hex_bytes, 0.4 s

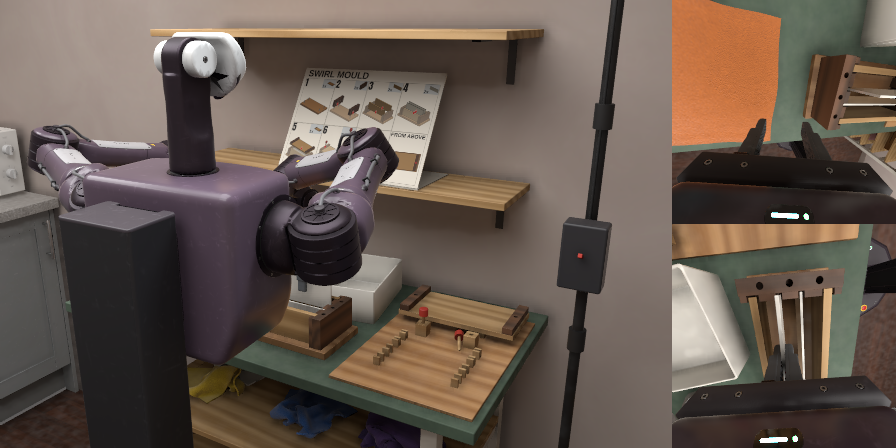R -78 601 1416, 0 100 0, -52 0 -86, 3. L -355 587 1519, 23 96 -14, 83 -27 -49, 50. Base. Camera 1588, 0 30 95, 100 0 0

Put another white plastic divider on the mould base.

802804883800800800FF28008008008008008008C1800800800
